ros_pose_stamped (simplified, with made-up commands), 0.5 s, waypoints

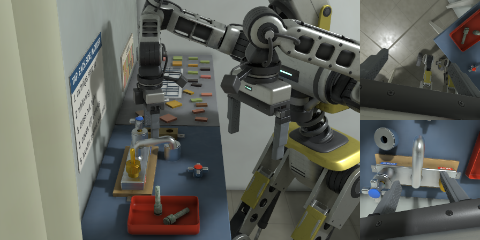R 443 -148 148, 1 0 -100, 30 96 0, 71. L 477 292 317, 0 0 -100, 0 -100 0, 110. Base. Camera 1023 858 728, -50 -75 -43, -83 56 0
right_pose: {position: {x: 0.4428, y: -0.1482, z: 0.1482}, orientation: {x: 0.150, y: 0.989, z: -0.002, w: 0.003}}
right_gripper: {position: 0.0712}
left_pose: {position: {x: 0.4774, y: 0.2925, z: 0.3166}, orientation: {x: 1.000, y: 0.000, z: 0.000, w: 0.001}}
left_gripper: {position: 0.1100}
base: {forward: 0.0000, left: 0.0000, turn_left: 0.000}

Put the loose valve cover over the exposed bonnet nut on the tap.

right_pose: {position: {x: 0.3916, y: -0.1715, z: 0.1404}, orientation: {x: -0.347, y: 0.938, z: -0.003, w: 0.000}}
base: {forward: -0.0002, left: 0.0000, turn_left: 0.000}
